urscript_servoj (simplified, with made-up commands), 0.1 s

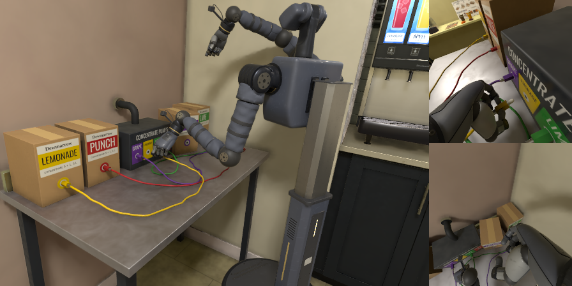R joints 126 -9 -83 70 97 -85 118, 455 228 543, -8 54 -84, 89 -34 -30, 16, tips 16 25 106, 17 68 108, 6 43 74, -10 40 66, -22 39 60. L joints 3 9 21 108 -24 -100 100, 413 486 60, 37 6 -93, 48 -87 14, 5, tips 18 -33 107, 18 -60 108, 6 -45 63, -10 -43 56, -22 -42 50. Torso joints 870. Base. Camera -729 903 523, 80 -52 -30, -52 -85 8
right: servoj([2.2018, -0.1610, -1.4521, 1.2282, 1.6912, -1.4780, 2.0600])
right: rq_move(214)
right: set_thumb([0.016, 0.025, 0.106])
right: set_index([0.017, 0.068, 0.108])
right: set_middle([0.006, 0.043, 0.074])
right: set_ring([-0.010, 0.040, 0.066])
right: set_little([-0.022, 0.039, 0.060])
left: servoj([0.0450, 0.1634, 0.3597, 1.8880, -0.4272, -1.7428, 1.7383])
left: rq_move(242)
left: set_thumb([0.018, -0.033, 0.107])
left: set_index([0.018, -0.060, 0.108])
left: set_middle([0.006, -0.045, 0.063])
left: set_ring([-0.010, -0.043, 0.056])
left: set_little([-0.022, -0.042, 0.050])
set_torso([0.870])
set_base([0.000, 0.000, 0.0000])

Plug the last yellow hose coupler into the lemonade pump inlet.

right: servoj([2.2021, -0.1604, -1.4519, 1.2292, 1.6914, -1.4781, 2.0605])
right: rq_move(215)
right: set_index([0.017, 0.069, 0.107])
right: set_middle([0.006, 0.044, 0.074])
right: set_little([-0.021, 0.039, 0.059])
left: servoj([0.1033, 0.2146, 0.3567, 1.8123, -0.3735, -1.7876, 1.6338])
left: rq_move(255)
left: set_thumb([0.021, -0.054, 0.093])
left: set_index([0.023, -0.040, 0.094])
left: set_little([-0.021, -0.041, 0.051])
